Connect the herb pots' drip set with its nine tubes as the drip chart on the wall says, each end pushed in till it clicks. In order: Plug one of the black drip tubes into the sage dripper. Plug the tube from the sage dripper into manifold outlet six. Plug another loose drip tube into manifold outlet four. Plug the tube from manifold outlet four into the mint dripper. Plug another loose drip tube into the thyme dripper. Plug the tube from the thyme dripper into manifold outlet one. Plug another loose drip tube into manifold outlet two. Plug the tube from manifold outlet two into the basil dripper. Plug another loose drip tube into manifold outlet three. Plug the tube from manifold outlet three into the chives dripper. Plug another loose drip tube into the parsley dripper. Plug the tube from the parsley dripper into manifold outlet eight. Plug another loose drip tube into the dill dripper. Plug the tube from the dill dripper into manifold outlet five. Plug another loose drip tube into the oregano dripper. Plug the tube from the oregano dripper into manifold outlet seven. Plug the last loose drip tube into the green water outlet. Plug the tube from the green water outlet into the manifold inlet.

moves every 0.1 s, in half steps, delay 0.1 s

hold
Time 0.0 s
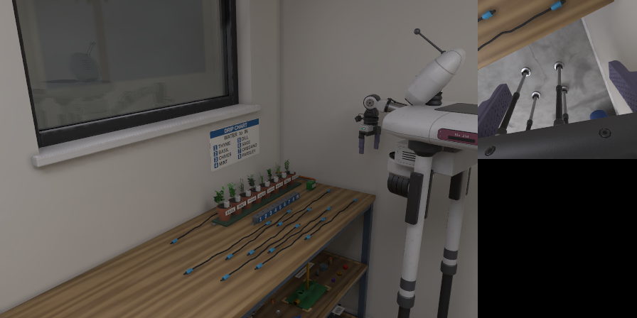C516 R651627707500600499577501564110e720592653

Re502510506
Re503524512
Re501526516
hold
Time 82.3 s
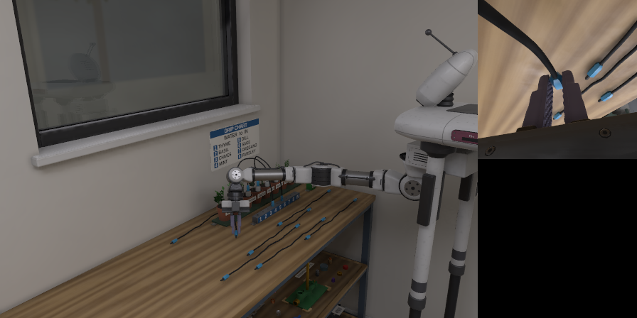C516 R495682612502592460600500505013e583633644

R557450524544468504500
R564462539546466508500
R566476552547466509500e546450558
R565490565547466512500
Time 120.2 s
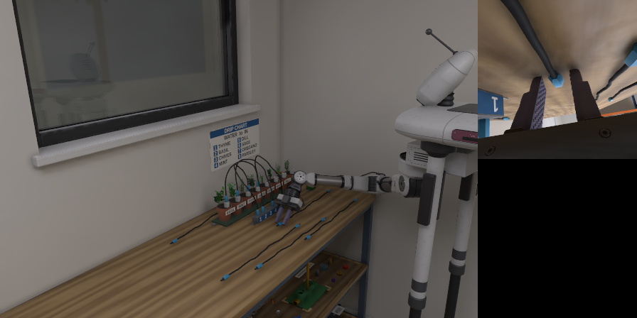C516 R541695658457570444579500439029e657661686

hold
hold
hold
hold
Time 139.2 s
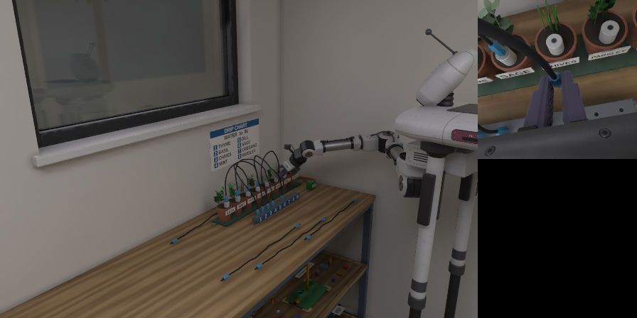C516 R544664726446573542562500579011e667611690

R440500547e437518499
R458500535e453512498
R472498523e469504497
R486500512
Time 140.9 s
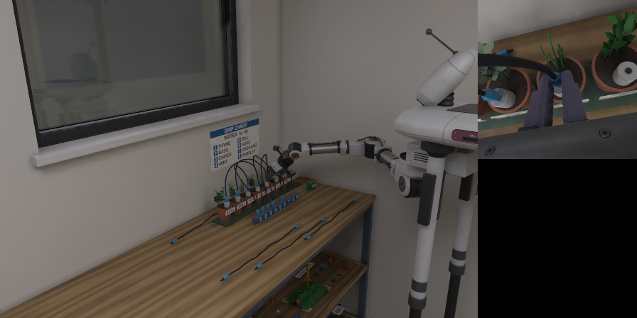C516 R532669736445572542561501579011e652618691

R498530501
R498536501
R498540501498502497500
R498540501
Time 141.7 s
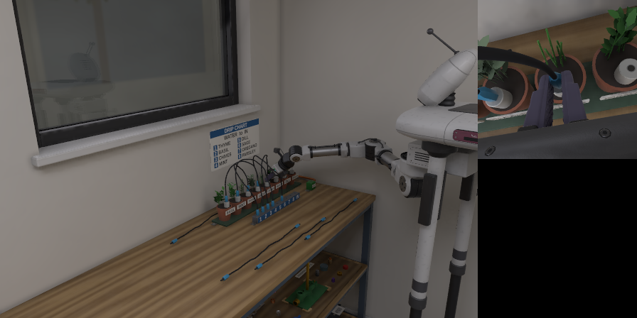C516 R532670736444570544562500579011e653621691

hold
hold
R498554501
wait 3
R498538501
R498524501
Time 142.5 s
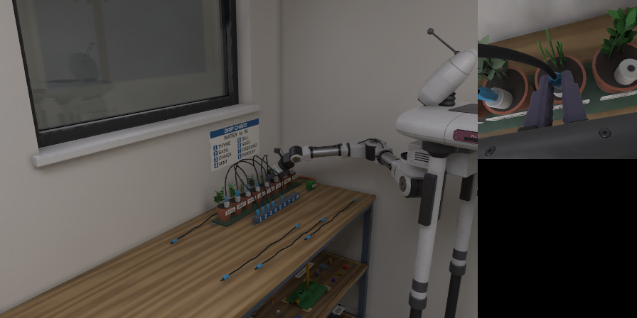C516 R532670736444570544562500578011e653621691

R498512501
R500504500
R500502500
hold
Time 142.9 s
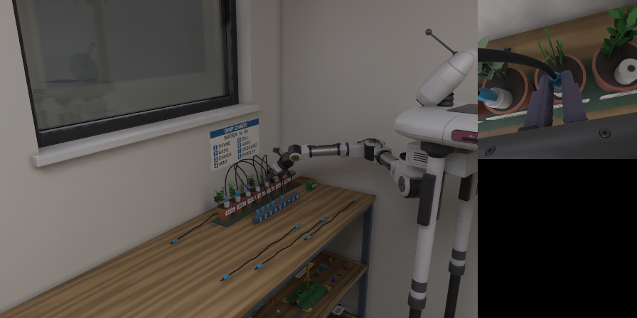C516 R532670736446572543562500578011e652620691

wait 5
R500498500
R500494500
hold
hold
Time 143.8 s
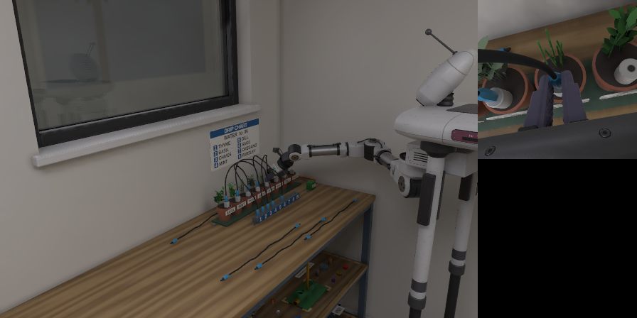C516 R532670736446573542562500578011e652620691

R500500500
hold
hold
hold
R500500500500500500500
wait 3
R500500500500500500515
hold
hold
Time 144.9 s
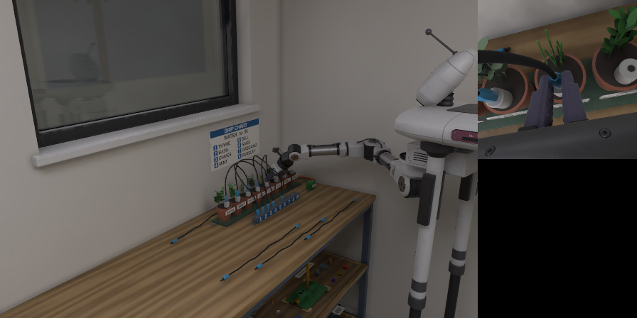C516 R532670736446573542562500578011e652620691

hold
R503500498
R511494491
R526488481
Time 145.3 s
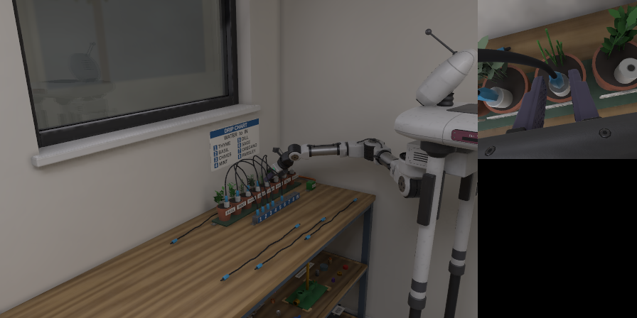C516 R533670736446573542562500578026e652620691

R544484466
R564484452500500500503e570480501
R580486437e589470496
R592488429e600472491
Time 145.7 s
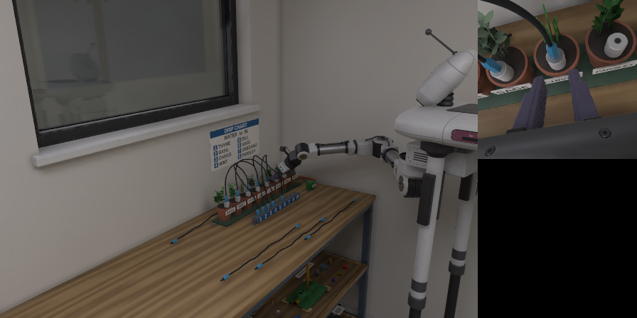C516 R542667728446573543562500578026e661618691

R596492428498496497500e599478487
R596496436496492493500e596480482
R593498448491486487500e584476478
R588500463487478480500e573474476
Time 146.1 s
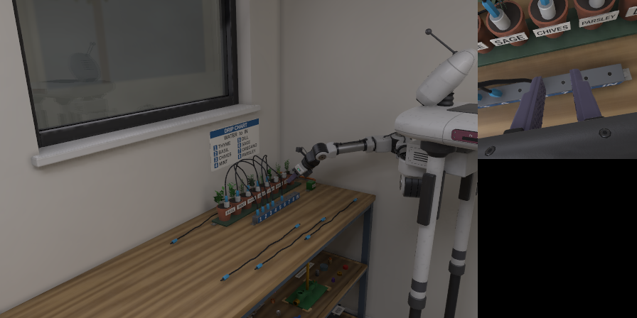C516 R564665713447576538558500581029e685611688

R583502481482470473500e555476478
R579502493482464469500e541482482
R577506499483460463500e522490490
R574508503483456461500e505494497
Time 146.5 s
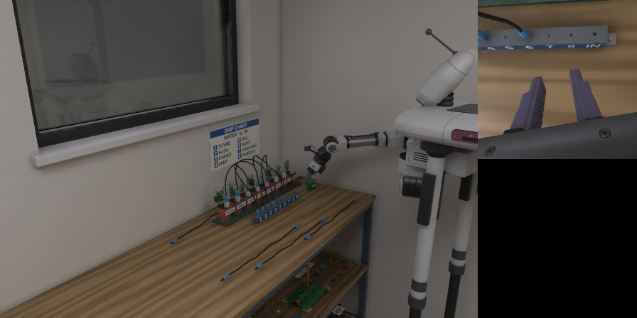C516 R578665711455587520541500591029e693608684

R574510503487456458500e493492500
R574512503489458459500e488488501
R574516503494458458500e484484501
R574516506497458456500e484482501
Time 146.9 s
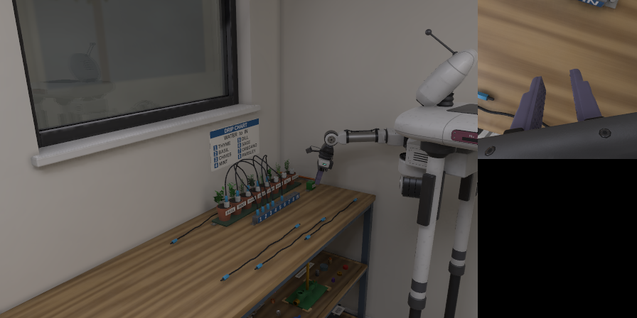C516 R595668711481598501508500600029e693606684

R574516506500458457500e481478501
R575516505503460457500e484476498
R575516505507460460500e489472495
R575516505511458459500e494478494
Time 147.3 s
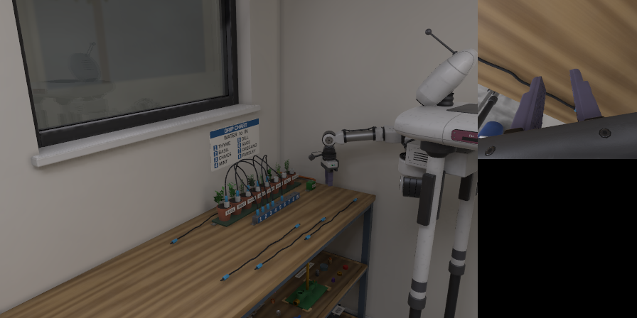C516 R609671712507600501483501598029e690602684

R574516503514458459500e505496497
R575516505515458461500e514502496
R575518505518460462500
R574520506520460462500
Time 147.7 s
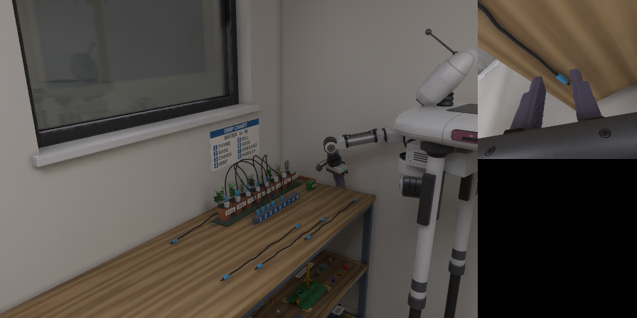C516 R624674713531594516454500589029e691601683

R565526507524458464500
R555532511524460467500e514500496
R541538511523464473500e512522504
R527540511520470479500
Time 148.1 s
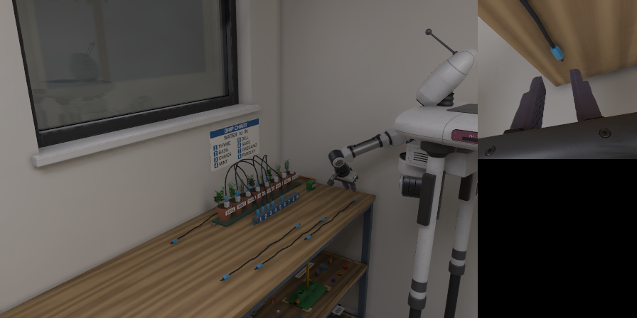C516 R637679715544580541431500572029e694598681

R514532510517478486500
R507522507511486491500
hold
R501504502502498499500
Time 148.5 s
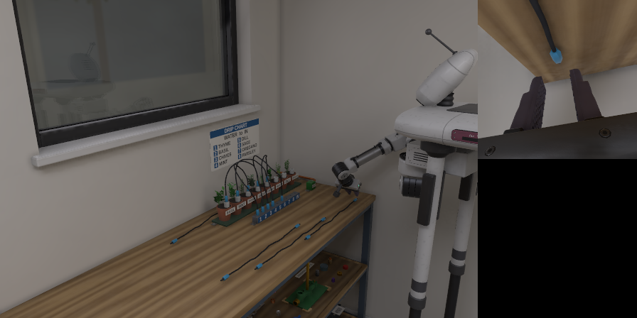C516 R639685717544571555421501562029e694601682

hold
hold
R505508504
R509518511500502500500
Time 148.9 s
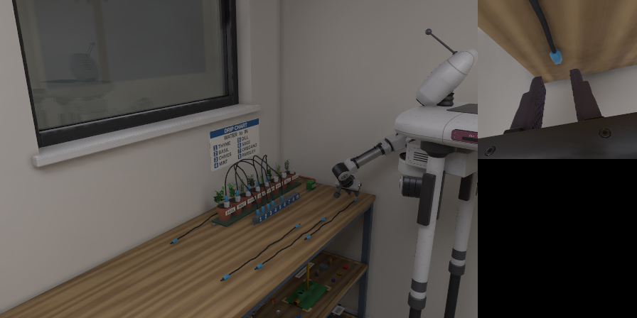C516 R639685717543571556421500561029e694601682

R515532519
R516540523
R514540522
R510532515
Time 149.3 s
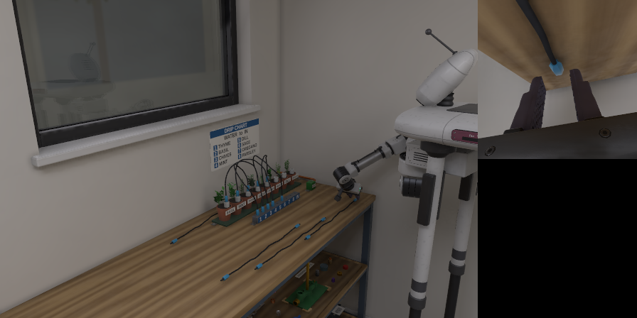C516 R642693721544571555422500562029e695606683

R507520510
R503512505
hold
R501506502
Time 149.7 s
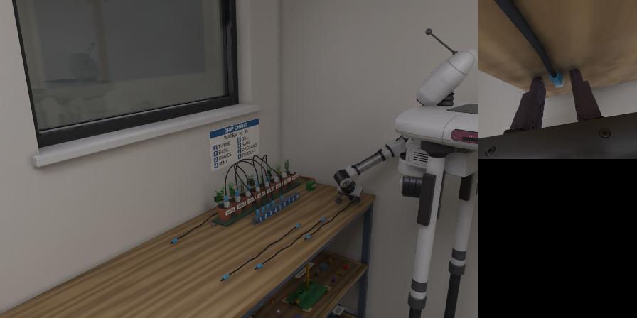C516 R643695722544571555422500562029e695608683

R501506502500500500471
hold
hold
hold
hold
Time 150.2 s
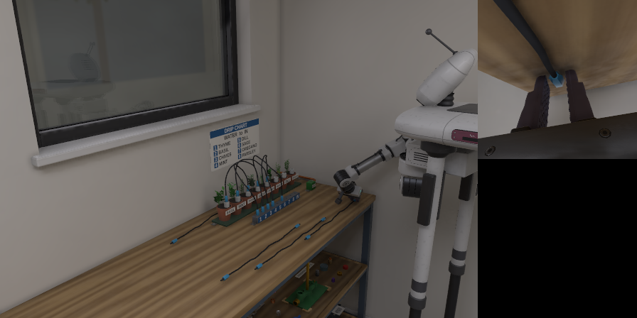C516 R643695722544570555422500562013e695608684

hold
R501502502
R501488502
R501470502
R500456500
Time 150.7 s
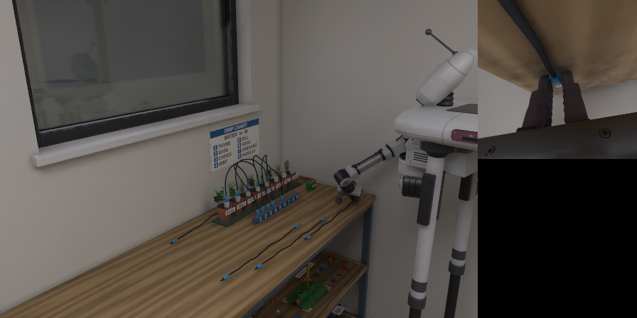C516 R643694722544571555422500562013e695607683

R499456498e504466488
R499474498
R500490500
hold
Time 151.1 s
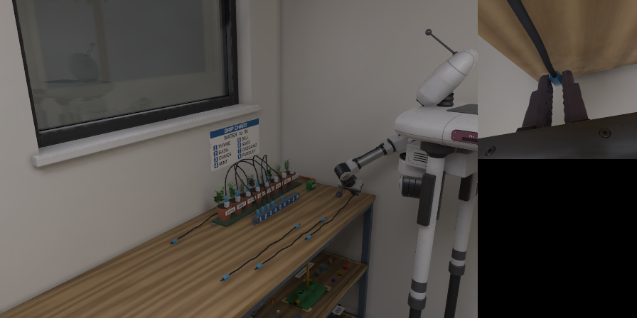C516 R643687722544571555422500562013e696602681

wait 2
R496494501497504502500
R491486501493510507500
R484474501487518513500
R479464502481526518500
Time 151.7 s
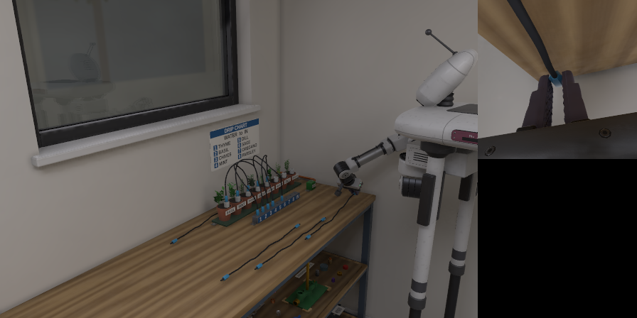C516 R643686722544573552424500565013e696601681

R474452501476534526500
R467446501475538531500
R460448501477540534500
R455456501477542534500e496508505
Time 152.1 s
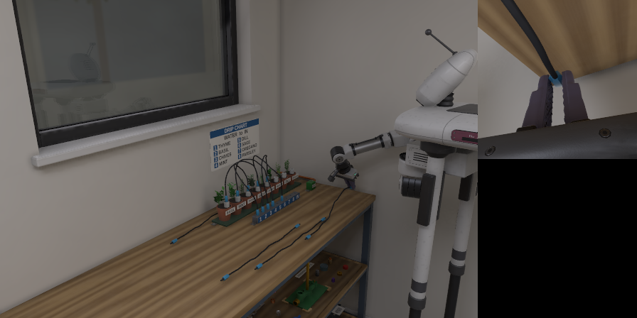C516 R637677722540586531440500580013e698602681

R448468501481542537500
R441476501484542537500
R438486501486542541500
R436490502489542541500
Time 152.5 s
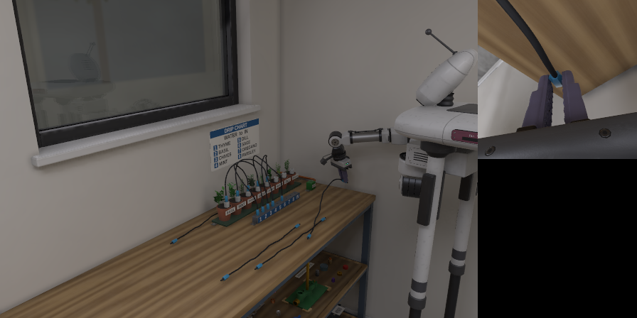C516 R627670723523597509466500594013e697605682

R436492502493542543500
R433490501496542541500e513528501
R433490501499542542500e518526498
R433490501502540542500e521528496
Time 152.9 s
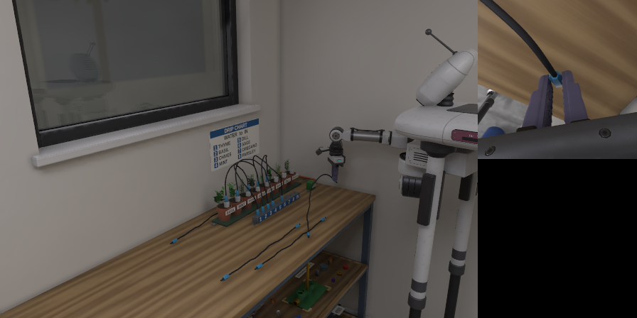C516 R614668723496600500495500600013e698612683

R433492501504540543500e523530494
R433492501509542542500
R435492500511542541500
R435492500515542540500
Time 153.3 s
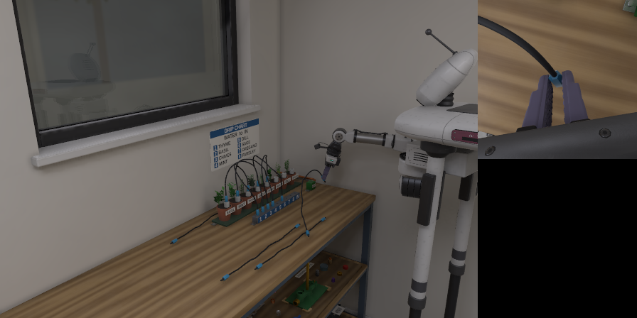C516 R601666723468594508524500597013e702617682

R435492503517540539500
R433492504519538535500
R430492513516532528500
R426494526513524523500e454506521
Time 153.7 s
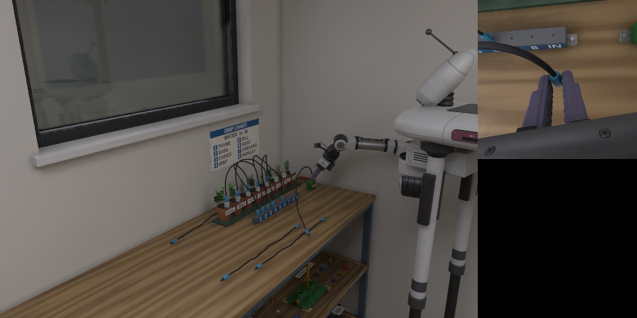C516 R587664724450581530551500586013e704622682

R424498541507516514500
R422500552506510508500
R420500561
R418500564e410502524
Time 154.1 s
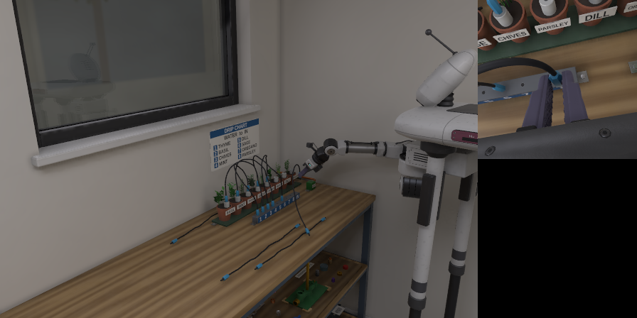C516 R570664732446573542562501579013e687625689

R419500566e405500520
R420500563e408498513
R430500557
R438498548
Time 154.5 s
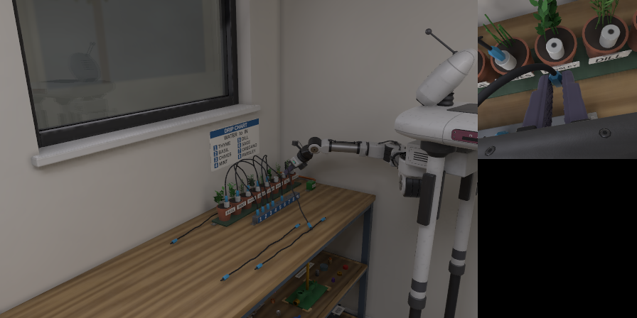C516 R553664745446573542562501579013e669625692

R457498536
R472500523
R489500512
R496500505
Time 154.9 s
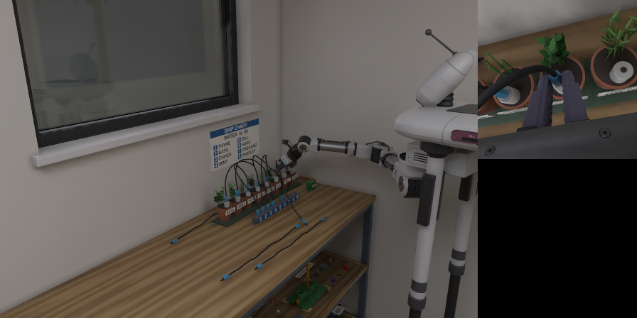C516 R545664751446573542562500579013e661626692

hold
hold
hold
R500508500499500503500
R500516500
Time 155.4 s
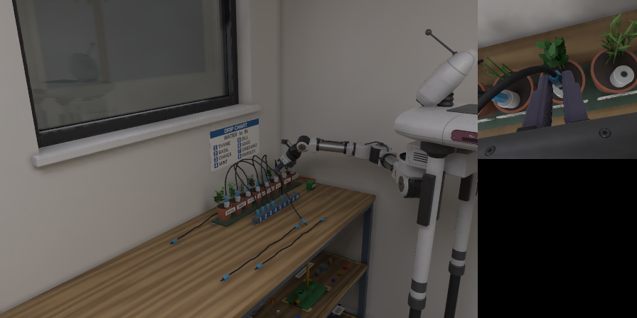C516 R545664752446573542562500579013e660626692

R500522500
R500522500501500502500
R500522500
R500524500
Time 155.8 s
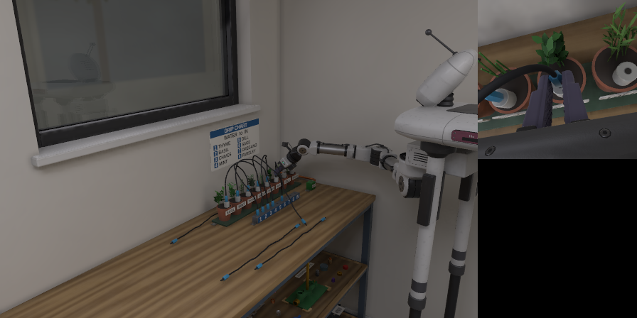C516 R545668752445571543562501579013e661628692

R500532500
R500536500
R498538501
R499542503
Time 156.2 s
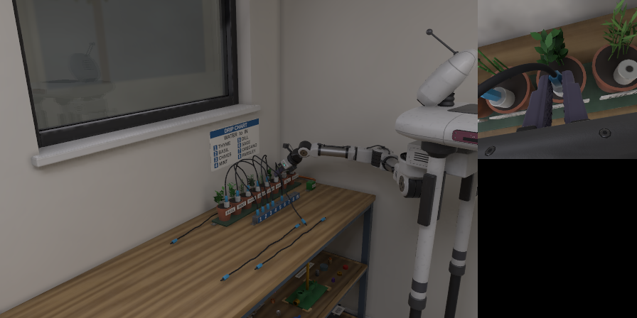C516 R545669752443570544562501579013e662630692

R499546503
R499550503
R498552501
R498554501
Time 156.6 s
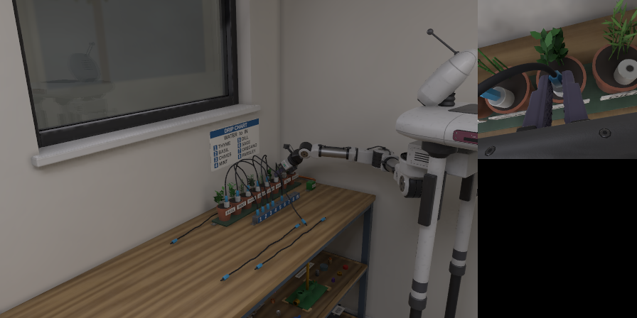C516 R545670752442568544562501579013e662632692

R498548501
R499550503
R499552503
hold
R498554501
hold
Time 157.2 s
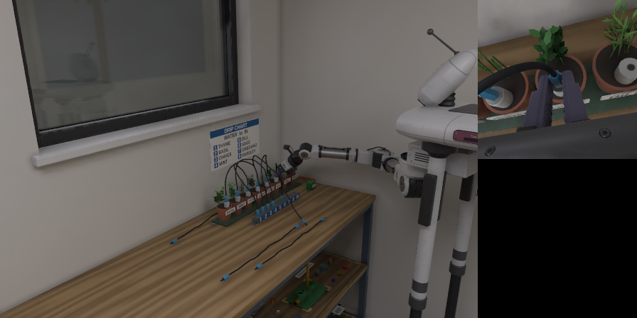C516 R545670752442568545562501579013e662633692

hold
R498540501
R498524501
R498514501
R498504501
hold
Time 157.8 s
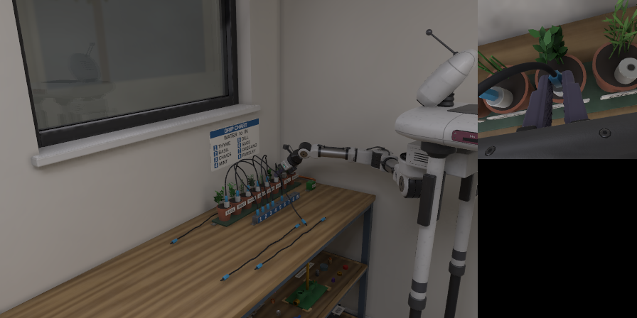C516 R545670752444571543562501579013e661632692

hold
R500498500
R500494500
R500492500
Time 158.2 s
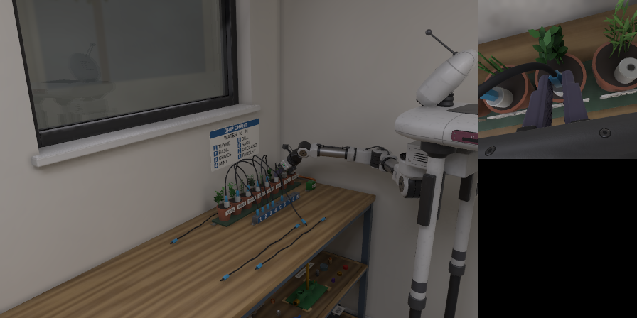C516 R545670752444571543562501579013e661631692

hold
hold
R502498499
hold
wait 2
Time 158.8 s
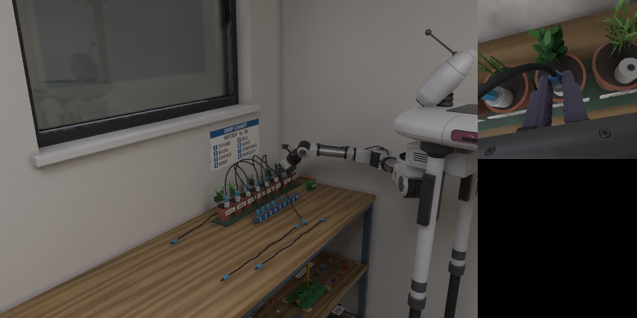C516 R545670752445572542562501579013e661631692

hold
hold
hold
hold
R500498500500500500513
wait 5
